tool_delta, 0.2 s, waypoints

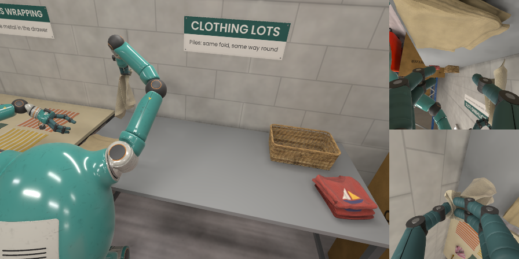R -363 396 1252, -5 75 66, 6 66 -75, 2, tips 0 -13 146, 12 6 144, -12 6 145. L -628 630 1026, 88 47 7, -8 0 100, 65, tips 0 42 146, 12 -41 147, -12 -41 146. Base. Camera 828, 2 52 85, 100 -4 0

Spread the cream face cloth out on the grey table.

R501500500500500500498t500528485i500485492m500481491 L499500501500500500501t500501500i500499500m500500500 B489476486
